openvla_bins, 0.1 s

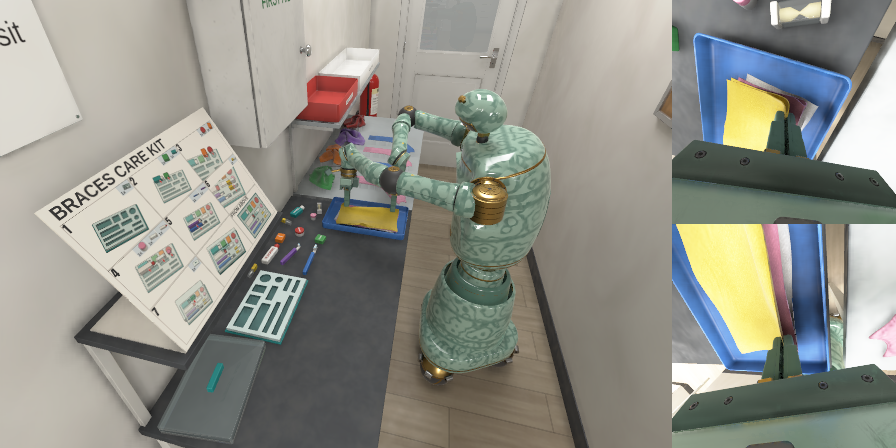R 236 -64 1486, -6 93 36, 23 -33 91, 2. L 46 -88 1523, -4 93 37, 22 -36 91, 2. Base. Camera 887, 0 -80 -60

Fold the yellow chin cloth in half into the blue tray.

128 128 129 127 127 129 0 128 128 129 127 128 128 6 128 128 128
